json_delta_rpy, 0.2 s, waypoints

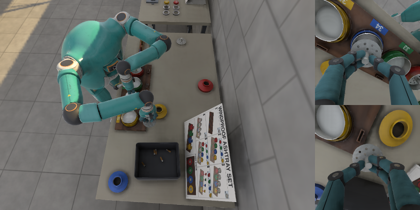R 543 -181 113, 1 0 -100, 52 85 1, 5, tips 0 -13 145, 12 10 146, -12 9 146. L 350 -97 111, 0 0 -100, -87 50 0, 5, tips 0 10 145, 12 -12 146, -12 -12 146. Base. Camera 798 -471 992, -26 39 -88, 84 54 -1

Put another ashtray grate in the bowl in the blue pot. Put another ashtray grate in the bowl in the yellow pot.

{"right": {"position": {"x": 0.0, "y": -0.1, "z": 0.1}, "grip": 0.00, "thumb": {"thumb_x": 0.0, "thumb_y": 7.2, "thumb_z": -2.6}, "index": {"index_x": 0.0, "index_y": -6.6, "index_z": -2.1}, "middle": {"middle_x": 0.0, "middle_y": -5.1, "middle_z": -2.0}}, "left": {"position": {"x": -4.1, "y": -2.8, "z": -10.0}, "rotation": {"roll": -0.2, "pitch": -0.5, "yaw": -0.5}, "grip": 0.00, "thumb": {"thumb_x": 0.0, "thumb_y": -8.5, "thumb_z": -3.7}, "index": {"index_x": 0.0, "index_y": 5.8, "index_z": -2.0}, "middle": {"middle_x": 0.0, "middle_y": 7.0, "middle_z": -2.8}}, "base": {"forward": -0.1, "left": 0.1, "turn_left": 0.0}}
